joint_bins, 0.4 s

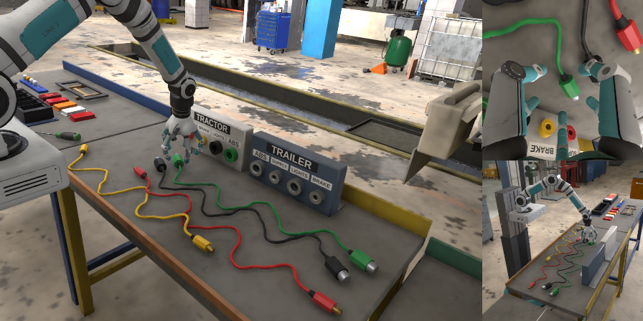R joints -11 51 90 12 34 -69, 654 143 925, 8 13 -99, 33 93 15, 90, tips 0 -53 147, 50 -16 147, 31 43 147, -31 43 147, -50 -16 147. Torso joints 809. Base. Camera -83 -756 1493, 68 57 -46, 67 -74 7

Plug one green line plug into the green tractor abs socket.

128 143 121 130 120 128 146 128 128 128 128 128 128 128 128 128 128 128 128 128 128 128 128 128 128 128
